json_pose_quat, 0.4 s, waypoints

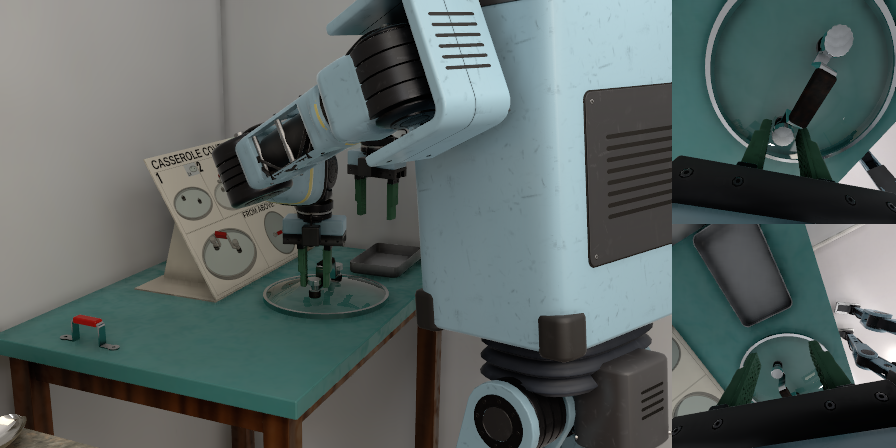R 521 -170 148, 1 -1 -100, -96 -27 0, 60. L 482 13 51, 1 -1 -100, -74 -67 0, 31. Base. Camera -700 906 528, 76 -60 -24, -62 -78 0
{"right": {"position": [0.521, -0.170, 0.148], "rotation": [0.000, 0.796, -0.605, 0.004], "gripper": 0.060}, "left": {"position": [0.482, 0.013, 0.051], "rotation": [0.002, 0.915, -0.404, 0.005], "gripper": 0.031}, "base": [0.000, 0.000, 0.000]}

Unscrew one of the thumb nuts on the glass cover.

{"left": {"position": [0.482, 0.015, 0.051], "rotation": [0.003, 0.677, -0.736, 0.004]}}
